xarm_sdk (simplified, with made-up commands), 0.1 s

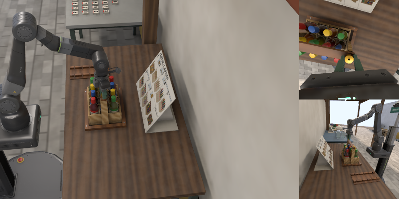R 539 -9 246, 0 0 -100, 31 -95 0, 26. Base. Camera 547 -1295 1500, 13 69 -71, 99 -15 4
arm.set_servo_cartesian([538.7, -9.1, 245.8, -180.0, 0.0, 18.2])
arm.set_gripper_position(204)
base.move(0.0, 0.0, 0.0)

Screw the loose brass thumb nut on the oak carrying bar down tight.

arm.set_servo_cartesian([538.7, -9.0, 246.2, -179.9, 0.0, 18.2])
arm.set_gripper_position(289)
base.move(0.1, 0.1, 0.0)
